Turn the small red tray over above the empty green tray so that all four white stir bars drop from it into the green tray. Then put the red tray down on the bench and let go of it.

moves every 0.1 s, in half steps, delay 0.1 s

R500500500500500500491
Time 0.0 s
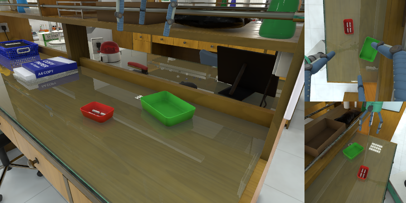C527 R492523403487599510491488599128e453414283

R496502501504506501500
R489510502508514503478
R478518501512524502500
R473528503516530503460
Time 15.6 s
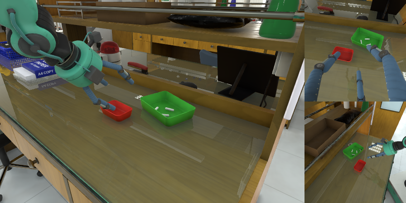C527 R470568399539569561585448504100e433416276

hold
hold
hold
hold
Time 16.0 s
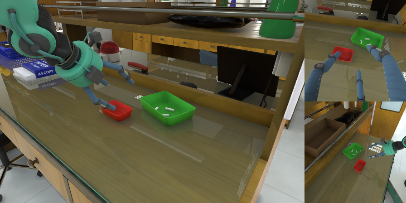C527 R470568399539569561585448504100e433416276

hold
hold
hold
hold
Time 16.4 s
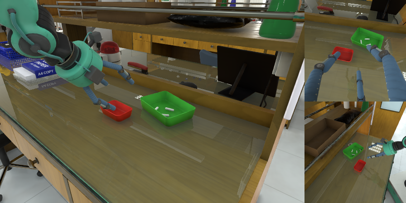C527 R470568399539569561585448504100e433416276

done
